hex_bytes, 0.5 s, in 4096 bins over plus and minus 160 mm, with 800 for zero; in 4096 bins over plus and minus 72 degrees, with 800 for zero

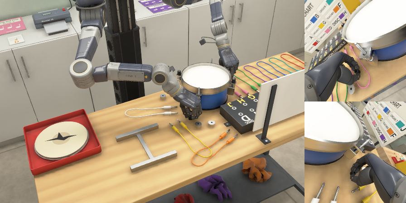R 109 846 1014, 0 100 -1, 99 0 -17, 10, tips 15 33 124, 24 58 126, 6 60 125, -10 40 66, -21 39 60. L 305 846 1293, -1 100 0, -35 -1 94, 12, tips 15 -33 124, 24 -59 125, 7 -61 125, -10 -40 66, -22 -39 59. Base. Camera 866, -4 60 80, 100 6 0

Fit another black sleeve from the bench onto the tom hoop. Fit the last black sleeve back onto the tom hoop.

80380778280180080FFFF8108817D17F47D17E48037E27E28018027DA7FD7FF7D87FD8117117FD8028DEFFF8027BE7ED7F78277F88068197F68018007E580A7F37E7800800800
